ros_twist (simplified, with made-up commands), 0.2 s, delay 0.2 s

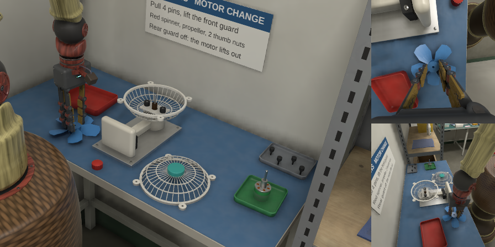R 391 248 838, -1 0 -100, -100 -9 1, 33. Base. Camera -216 -705 1565, 63 56 -54, 70 -71 9

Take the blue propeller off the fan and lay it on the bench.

twist: {linear: {x: -0.001, y: 0.002, z: 0.001}, angular: {x: 0.00, y: 0.00, z: 0.00}}
gripper: {position: 0.043}
cmd_vel: {linear: {x: 0.000, y: 0.000}, angular: {z: 0.00}}
